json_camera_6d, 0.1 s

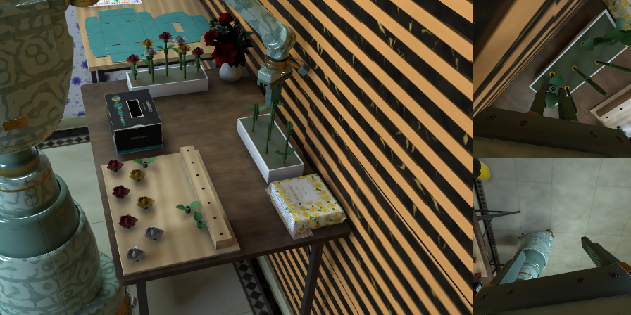R -660 109 1040, -4 78 62, -83 32 -45, 110. L 108 -168 1653, -4 78 62, -64 46 -62, 22. Base. Camera 1040, 4 -78 -62
{"right": {"position": [-0.660, 0.109, 1.040], "rotation": [0.553, 0.536, -0.638, -0.832, 0.320, -0.453], "gripper": 0.110}, "left": {"position": [0.108, -0.168, 1.653], "rotation": [0.771, 0.419, -0.479, -0.635, 0.457, -0.623], "gripper": 0.022}, "base": [0.000, 0.000, 0.000]}

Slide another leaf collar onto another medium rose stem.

{"right": {"position": [-0.660, 0.108, 1.040], "rotation": [0.553, 0.536, -0.638, -0.832, 0.320, -0.453], "gripper": 0.110}, "left": {"position": [0.108, -0.154, 1.665], "rotation": [0.771, 0.424, -0.475, -0.635, 0.459, -0.621], "gripper": 0.000}, "base": [0.000, 0.000, 0.000]}
